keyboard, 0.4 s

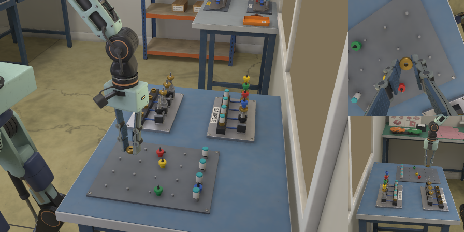R -115 593 847, 1 100 -1, -90 1 44, 25. Base. Camera 673, 0 51 86, 100 0 0

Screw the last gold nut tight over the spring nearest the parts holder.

> d22 r29 w78 q39 x8
